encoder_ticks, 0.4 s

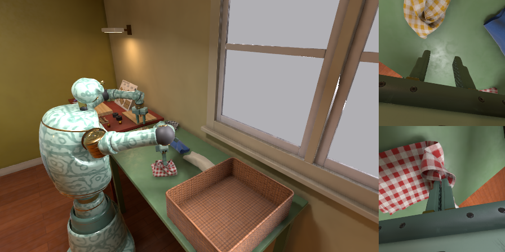R joints 115 43 -117 116 -123 111 56, 414 -258 97, -13 -34 -93, -34 -87 36, 2. L joints 109 46 -93 104 133 -113 -50, 495 222 175, 0 1 -100, 58 -81 -1, 42. Torso joints 280. Base. Camera -78 -1149 819, 55 72 -43, 80 -61 0
3353,2532,713,3371,652,3313,2680,2,3285,2573,984,3230,3562,768,1481,42,280,0,0,2048

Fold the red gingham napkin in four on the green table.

3320,2351,690,3241,672,3367,2691,2,3285,2573,985,3230,3563,768,1481,42,280,0,0,2048
